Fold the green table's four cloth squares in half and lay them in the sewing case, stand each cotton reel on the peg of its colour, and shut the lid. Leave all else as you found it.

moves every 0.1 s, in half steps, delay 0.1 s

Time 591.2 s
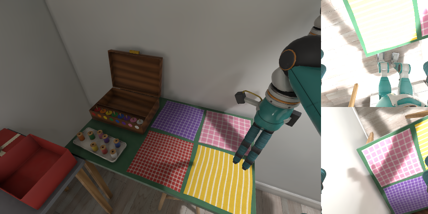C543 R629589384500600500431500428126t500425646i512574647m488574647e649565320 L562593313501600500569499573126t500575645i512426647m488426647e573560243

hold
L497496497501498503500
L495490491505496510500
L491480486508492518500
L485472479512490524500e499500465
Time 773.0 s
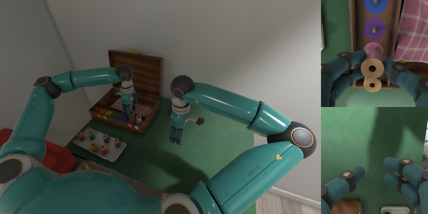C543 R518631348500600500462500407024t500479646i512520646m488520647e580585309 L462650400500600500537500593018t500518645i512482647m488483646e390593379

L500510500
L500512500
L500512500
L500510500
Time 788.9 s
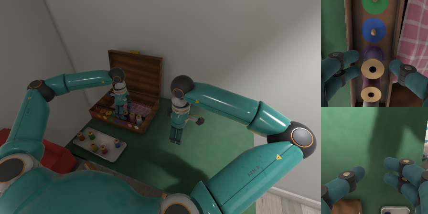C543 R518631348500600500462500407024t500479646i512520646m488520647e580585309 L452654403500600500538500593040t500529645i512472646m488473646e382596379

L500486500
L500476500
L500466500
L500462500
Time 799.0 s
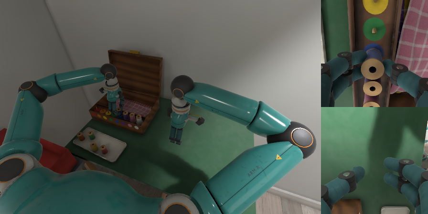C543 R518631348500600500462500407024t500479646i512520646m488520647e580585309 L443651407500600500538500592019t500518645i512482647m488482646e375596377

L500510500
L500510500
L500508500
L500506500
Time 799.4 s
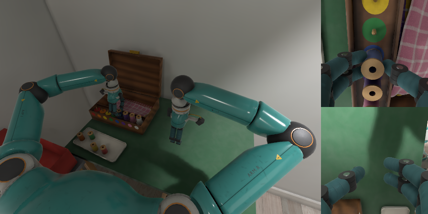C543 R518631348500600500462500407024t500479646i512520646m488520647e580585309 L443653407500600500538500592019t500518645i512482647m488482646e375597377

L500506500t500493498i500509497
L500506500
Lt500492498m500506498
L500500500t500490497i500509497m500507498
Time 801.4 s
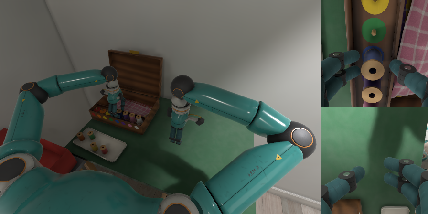C543 R518631348500600500462500407024t500479646i512520646m488520647e580585309 L443654407500600500538500592040t500529646i512472647m488473646e375597377

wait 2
L500496500
L500488500
L500480500
L498470499
L498462499
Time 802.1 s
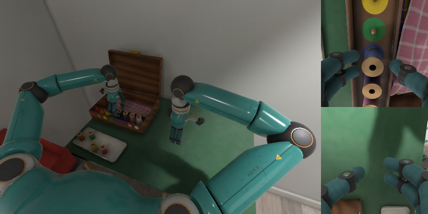C543 R518631348500600500462500407024t500479646i512520646m488520647e580585309 L443651407500600500538500592040t500529646i512472647m488473646e375596377

L500468500
L501484498
hold
hold
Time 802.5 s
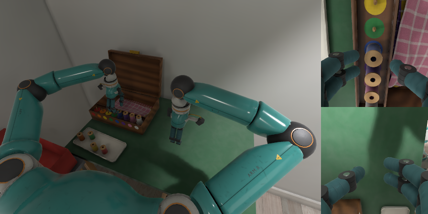C543 R518631348500600500462500407024t500479646i512520646m488520647e580585309 L443645407500600500538500593040t500529646i512472647m488473646e375594376

hold
L491500490
L478498479
L464496466
L454496458
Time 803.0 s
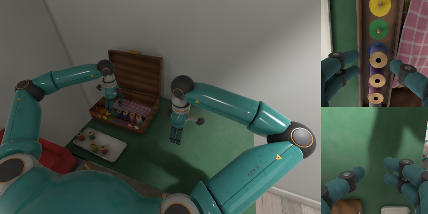C543 R518631348500600500462500407024t500479646i512520646m488520647e580585309 L440645404500600500538500592040t500529646i512472647m488473646e370593374

L449496454
L449498454
L448506458
L446514462
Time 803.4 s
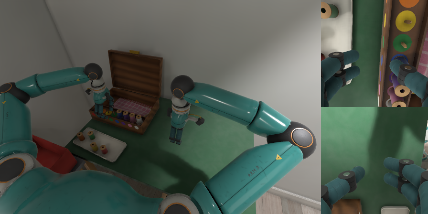C543 R518631348500600500462500407024t500479646i512520646m488520647e580585309 L429644394500600500538500592040t500529646i512472647m488473646e358593368

L446516464
L445516465
L445518465
L447516466
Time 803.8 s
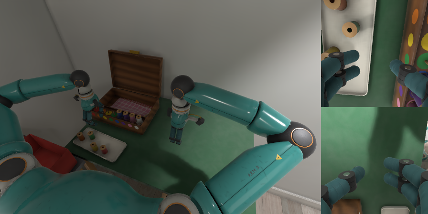C543 R518631348500600500462500407024t500479646i512520646m488520647e580585309 L418648387500600500538500593040t500529646i512472647m488473646e349593361

L455514472
L468510479
L483506489
hold
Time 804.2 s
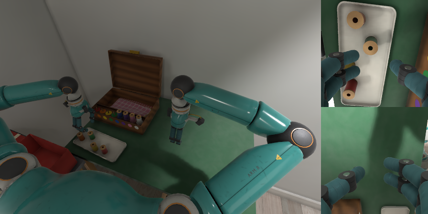C543 R518631348500600500462500407024t500479646i512520646m488520647e580585309 L409650381500600500538500592040t500529646i512472647m488473646e340593352

hold
L502506501
L500512500
L500522500
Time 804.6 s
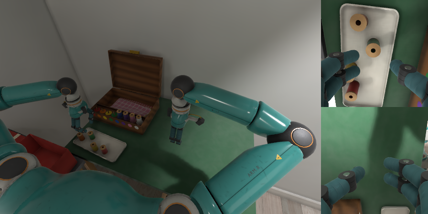C543 R518631348500600500462500407024t500479646i512520646m488520647e580585309 L408651381500600500538500592040t500529646i512472647m488473646e340593352

L499526502
L499530502e502498501
L500530500500498500500e502498501
L500528500e501504503
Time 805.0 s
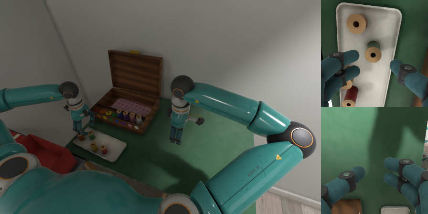C543 R518631348500600500462500407024t500479646i512520646m488520647e580585309 L408657381500600500538500592040t500529646i512472647m488473646e340594352

L500530500e500510504
L500530500
L500528500
L500522500
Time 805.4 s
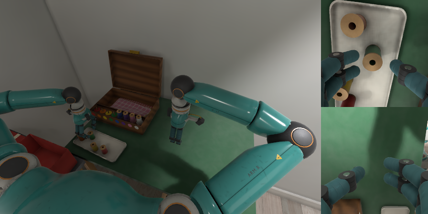C543 R518631348500600500462500407024t500479646i512520646m488520647e580585309 L408663381500600500537500593040t500529646i512472647m488473646e340595353

L500516500
L500510500
hold
hold
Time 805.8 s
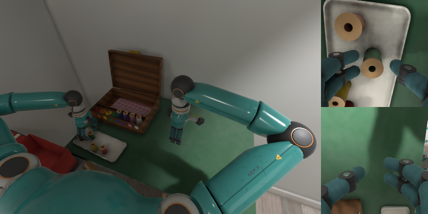C543 R518631348500600500462500407024t500479646i512520646m488520647e580585309 L408667381500600500537500593040t500529646i512472647m488473646e340597354

hold
Lt500494500i500505500m500504501
hold
Lt500494500i500505500m500505500
Lt500494500i500505500m500506500
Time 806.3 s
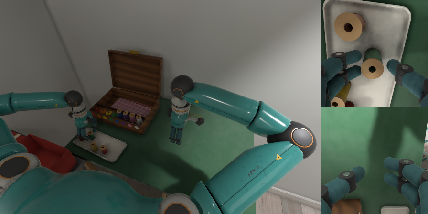C543 R518631348500600500462500407024t500479646i512520646m488520647e580585309 L408667381500600500537500593030t500524646i512476647m488476647e340597354

Lt500494500i500505500m500506500
Lt500494500i500505500m500505500
Lt500494500i500505500m500506500
Lt500498499i500501499m500502499
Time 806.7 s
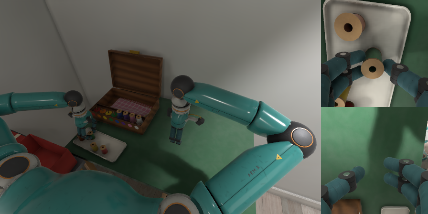C543 R518631348500600500462500407024t500479646i512520646m488520647e580585309 L408667381500600500537500593020t500518646i512481647m488481647e340597354

Lt500494497i500504498m500505498
Lt500489495i500508497m500508497
Lt500486494i500510496m500511496
Lt500487495i500510497
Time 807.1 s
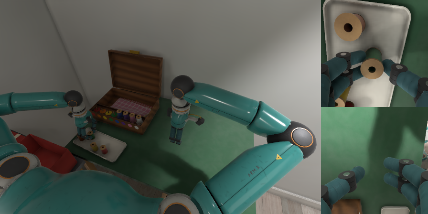C543 R518631348500600500462500407024t500479646i512520646m488520647e580585309 L408667381500600500537500593019t500517645i512481646m488482647e340597354

hold
hold
hold
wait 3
L500488500
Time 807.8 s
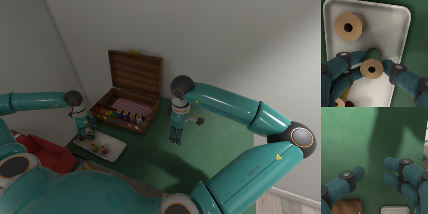C543 R518631348500600500462500407024t500479646i512520646m488520647e580585309 L408667381500600500537500593018t500517645i512481646m488483647e340597354

L500472500
L500456500
L500446500
L505444504
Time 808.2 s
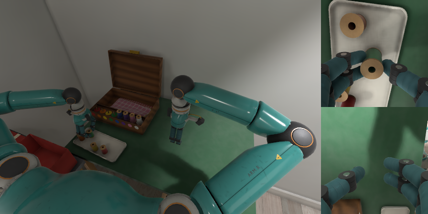C543 R518631348500600500462500407024t500479646i512520646m488520647e580585309 L408661381500600500537500593018t500517645i512481646m488483647e340595353

L512446509
L518450515
L524458520
L534470528
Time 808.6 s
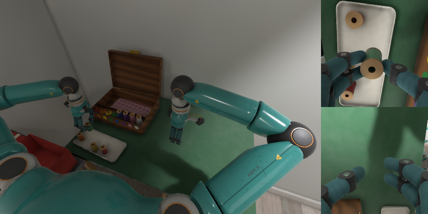C543 R518631348500600500462500407024t500479646i512520646m488520647e580585309 L411649383500600500537500593018t500517645i512481646m488483647e343592356

L539482537
L542488540e547496540
L543488538502502501500e546492535
L544488536
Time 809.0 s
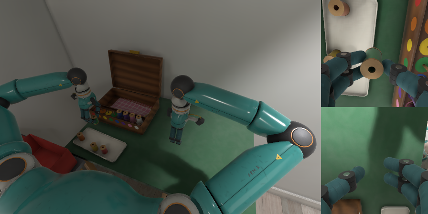C543 R518631348500600500462500407024t500479646i512520646m488520647e580585309 L418645390500600499537501593018t500517645i512481646m488483647e350592362

L541490538
L537494542
L532500549
L529504552
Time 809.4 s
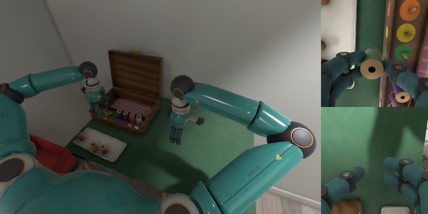C543 R518631348500600500462500407024t500479646i512520646m488520647e580585309 L428643400500600500538500593018t500517645i512481646m488483647e362592370

L526506549500500500500
L521506540
L514504529
L508502514
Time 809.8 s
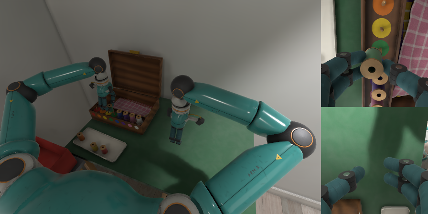C543 R518631348500600500462500407024t500479646i512520646m488520647e580585309 L433644409500600500538501593018t500517645i512481646m488483647e368594374

hold
L500500500
hold
hold
L499504502
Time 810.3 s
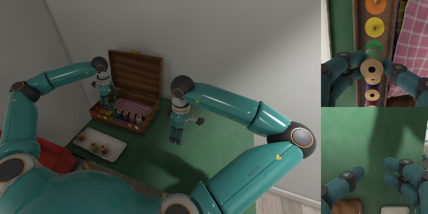C543 R518631348500600500462500407024t500479646i512520646m488520647e580585309 L434644411500600500538500593018t500517645i512481646m488483647e370594374

L499510502
L499512502
L500512500
L500512500
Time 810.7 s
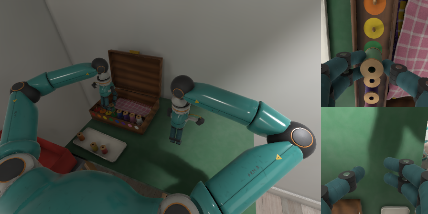C543 R518631348500600500462500407024t500479646i512520646m488520647e580585309 L434646411500600500538500593018t500517645i512481646m488483647e370595374

L500512500
L500512500
L500512500
L502510501
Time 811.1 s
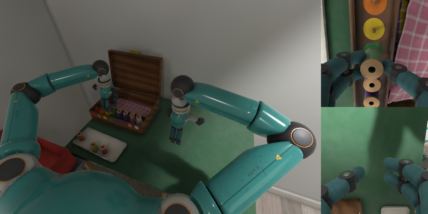C543 R518631348500600500462500407024t500479646i512520646m488520647e580585309 L434649411500600500538500593018t500517645i512481646m488483647e369596374

L502510501
L500512500
L498512499
L500512500
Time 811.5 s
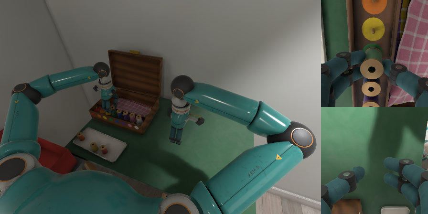C543 R518631348500600500462500407024t500479646i512520646m488520647e580585309 L434651411500600500538500593018t500517645i512481646m488483647e369597375

L500510500
L500508500
L500508500
L500508500
